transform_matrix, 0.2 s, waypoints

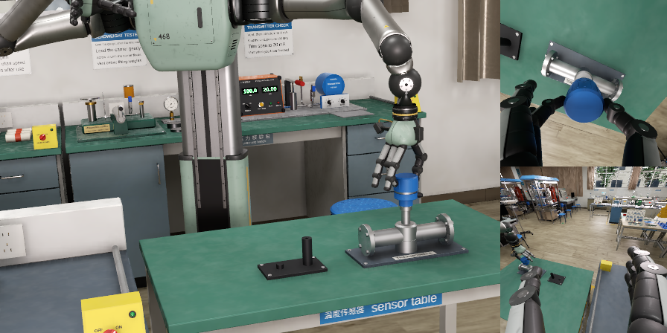R 507 -78 1427, 68 67 -29, 71 -70 7, 126, tips 0 -75 145, 23 74 147, 0 74 147, -23 74 147. L 466 657 995, -1 0 -100, -72 69 1, 52, tips 0 36 145, 23 -78 146, 0 -33 147, -23 -81 144. Base. Camera 2204 686 1437, -95 -23 -23, -22 97 -5
right matrix: 0.157 0.714 0.682 0.507 0.253 -0.697 0.671 -0.078 0.955 0.067 -0.290 1.427; gripper: 0.126; thumb: 0.000 -0.075 0.145; index: 0.023 0.074 0.147; middle: 0.000 0.074 0.147; ring: -0.023 0.074 0.147
left matrix: -0.690 -0.724 -0.009 0.466 -0.724 0.690 -0.002 0.657 0.008 0.005 -1.000 0.995; gripper: 0.052; thumb: 0.000 0.036 0.145; index: 0.023 -0.078 0.146; middle: 0.000 -0.033 0.147; ring: -0.023 -0.081 0.144
base: 0.000 0.000 0.000

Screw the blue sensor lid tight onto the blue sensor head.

right matrix: 0.157 0.714 0.682 0.508 0.252 -0.697 0.672 -0.077 0.955 0.066 -0.289 1.427
left matrix: -0.941 -0.339 0.001 0.468 -0.339 0.941 -0.005 0.657 0.000 -0.005 -1.000 0.995; gripper: 0.038; thumb: 0.000 0.020 0.142; index: 0.023 -0.078 0.145; middle: 0.000 -0.010 0.140; ring: -0.023 -0.082 0.144
